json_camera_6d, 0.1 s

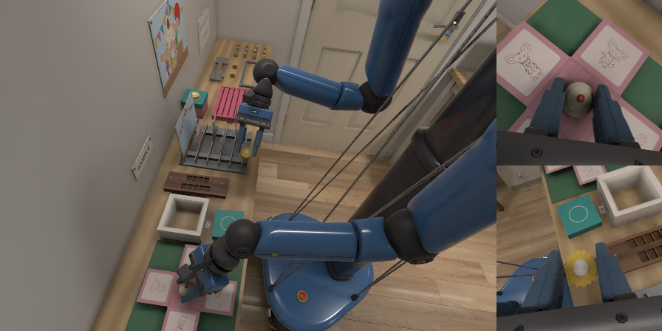R -5 -44 748, -25 97 8, -96 -26 11, 37. L -147 291 619, -61 65 44, -39 -74 56, 34. Base. Camera 724, 7 -63 -78
{"right": {"position": [-0.005, -0.044, 0.748], "rotation": [-0.127, 0.046, -0.991, -0.960, -0.256, 0.112], "gripper": 0.037}, "left": {"position": [-0.147, 0.291, 0.619], "rotation": [-0.690, -0.169, -0.704, -0.386, -0.736, 0.555], "gripper": 0.034}, "base": [0.000, 0.000, 0.000]}

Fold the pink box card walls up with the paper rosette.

{"right": {"position": [-0.005, -0.044, 0.748], "rotation": [-0.127, 0.046, -0.991, -0.960, -0.256, 0.112], "gripper": 0.036}, "left": {"position": [-0.146, 0.262, 0.596], "rotation": [-0.687, -0.166, -0.708, -0.392, -0.735, 0.553], "gripper": 0.034}, "base": [0.000, 0.000, 0.000]}
